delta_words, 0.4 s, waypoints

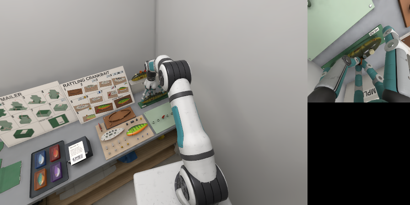R -18 735 729, -1 100 1, -49 -1 87, 0, tips 0 -5 145, 90 -29 145, 5 7 147, -5 7 146, -89 -29 145. Base. Camera 814, 0 76 66, 100 0 0

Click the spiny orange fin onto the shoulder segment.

R right 1 down 19 near 2 tipright 1 open 39t501534467i499501500m479471468r521472470l500499500 B500500500
